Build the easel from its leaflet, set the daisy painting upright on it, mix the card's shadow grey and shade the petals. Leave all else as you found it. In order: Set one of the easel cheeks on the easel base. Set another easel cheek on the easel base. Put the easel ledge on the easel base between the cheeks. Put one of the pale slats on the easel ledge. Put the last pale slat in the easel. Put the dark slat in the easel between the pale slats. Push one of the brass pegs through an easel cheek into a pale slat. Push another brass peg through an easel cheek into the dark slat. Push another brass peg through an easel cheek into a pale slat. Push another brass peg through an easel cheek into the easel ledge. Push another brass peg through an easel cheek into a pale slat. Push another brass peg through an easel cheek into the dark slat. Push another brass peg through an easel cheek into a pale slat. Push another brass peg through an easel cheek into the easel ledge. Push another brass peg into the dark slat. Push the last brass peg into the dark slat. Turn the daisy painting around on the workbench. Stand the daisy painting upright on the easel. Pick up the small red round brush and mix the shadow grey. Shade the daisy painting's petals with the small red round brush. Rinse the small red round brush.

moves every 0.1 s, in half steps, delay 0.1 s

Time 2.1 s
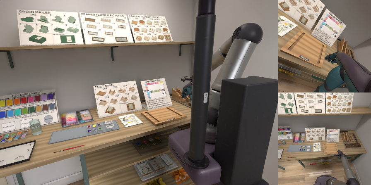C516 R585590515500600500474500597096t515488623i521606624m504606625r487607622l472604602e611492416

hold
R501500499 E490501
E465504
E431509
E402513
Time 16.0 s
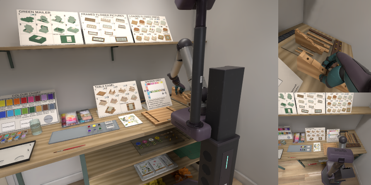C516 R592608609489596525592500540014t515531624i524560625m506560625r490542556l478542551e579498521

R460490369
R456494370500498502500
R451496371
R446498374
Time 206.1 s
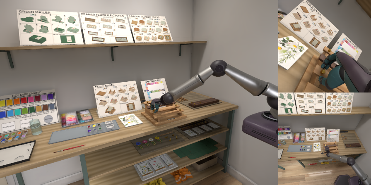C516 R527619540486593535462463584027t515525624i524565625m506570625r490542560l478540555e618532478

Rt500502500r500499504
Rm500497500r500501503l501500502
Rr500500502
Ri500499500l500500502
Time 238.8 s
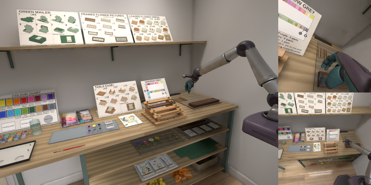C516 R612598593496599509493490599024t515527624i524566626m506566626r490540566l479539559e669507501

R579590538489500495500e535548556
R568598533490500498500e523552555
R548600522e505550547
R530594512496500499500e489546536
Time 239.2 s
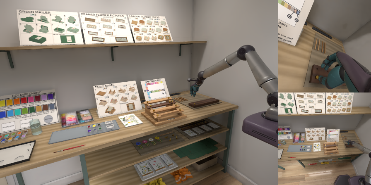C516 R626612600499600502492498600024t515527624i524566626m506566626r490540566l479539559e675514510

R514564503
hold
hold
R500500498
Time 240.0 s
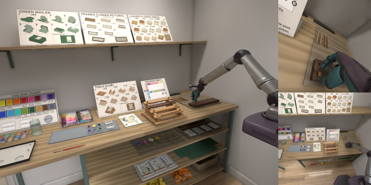C516 R630625602500600500492500600024t515527624i524566626m506566626r490540566l479539559e674520514

R500534498
R500534498
R500524498
hold
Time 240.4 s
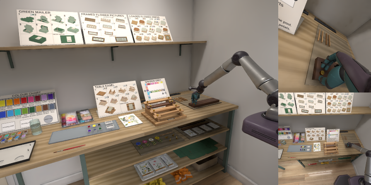C516 R630631602500600500492500600024t515527624i524566626m506566626r490540566l479539559e671522516

hold
Rt500504500i500495500m500495500
hold
Rt500499500i500494500m500495500
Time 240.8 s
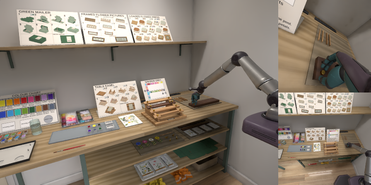C516 R630631602499600500492500600022t515527624i524564626m506564625r490540566l479539559e671523516

Rt500499500i500494500m500495500
Ri500494500m500495500
Ri500494500m500495500
R501502496i500493500m500494500
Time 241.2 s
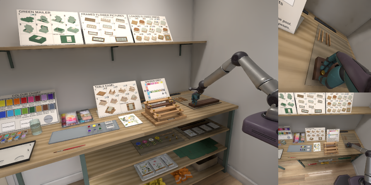C516 R630631602499600500492500600016t515527625i524558626m506557626r490540566l479539559e671523516

Ri500493499m500494500
Rt500504500i499497499m500499500
Rt501508498i499496498m500498498r500500499l500500499
Rt501512497i498495497m499497497r500500497l500500497
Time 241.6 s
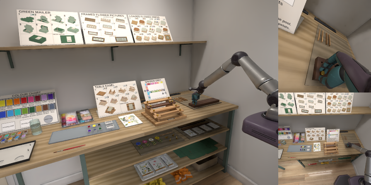C516 R630631602500600500492500600010t515528625i524553626m506553626r490540566l479539559e671523516

Rt501512497m499495497
R501498496i498493498r500500497
R501480496r500500497l501501498
R501460496l501501498
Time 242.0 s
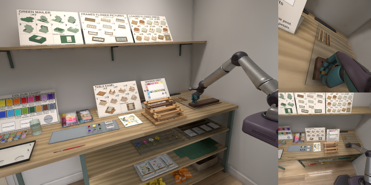C516 R630631602500600500492500600006t515533624i524553626m506553625r490540562l479540557e671523516

R500442498m500495498r500500497l501501498
R502438499r500500497l500500498
R502456499
R502476499r500501497l500500498
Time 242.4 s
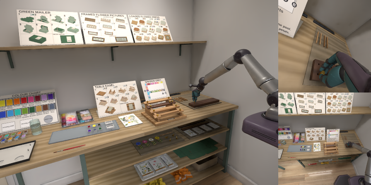C516 R630623602500600500492500600006t515532624i523553626m506553625r490540559l479541554e673519514

hold
hold
Rr499501499l500501499
R497492497
R476462488502498500500
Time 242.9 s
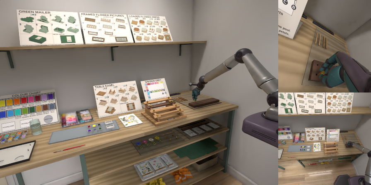C516 R630621602500600500492500600006t515532624i523553626m506553625r490542557l479541552e675518513

R454426476504494501500t500509497r500502499e499468473
R438398466506492501500e498456460
R434390461508492502500e496456458
R428394459508494500500e490462458
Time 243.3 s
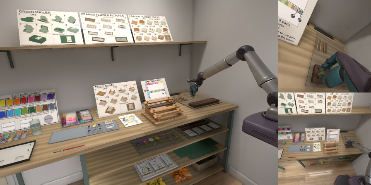C516 R622609598499600503489497599006t515532624i523552626m506553625r490543556l478542551e674513509

R420402457506494500500e485468461
R411416453508492502500
R400434446510488502500
R393460440510488502500
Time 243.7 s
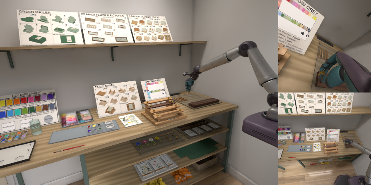C516 R608593591498600507485493599006t515532624i523552626m506553625r490543556l478542551e672507502

R387478439510488502500
R384492438512488503500
R382496437512488503500e441510481
R384498436512488503500e440514483
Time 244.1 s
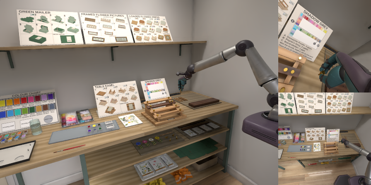C516 R588589581496599513478486597006t515532624i523552626m506553625r490543556l478542551e663505496

R384498436511488505500e440518483
R384498436511488505500e437520480
R384498438511488505500e436524482
R384504438511488505500e435528482
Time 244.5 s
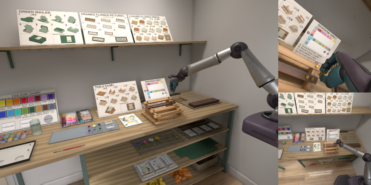C516 R567589570493598520471479594006t515532624i523552626m506553625r490543556l478542551e653508493

R386510438511486505500e433534481
R388520437511488505500e429542480
R389530439511488505500e426548482
R391540440511488505500e424556481
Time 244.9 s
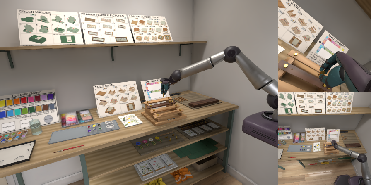C516 R547591560489596525465473590006t515532624i523552626m506553625r490543556l478542551e641513490

R396548445511488507500
R420558466
R450562487505496503500
R477546502
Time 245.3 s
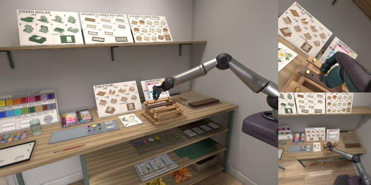C516 R530600552485594529461467586006t515532624i523552626m506553625r490543556l478542551e629523487

hold
hold
Rt499509498i499493497m500497499
hold
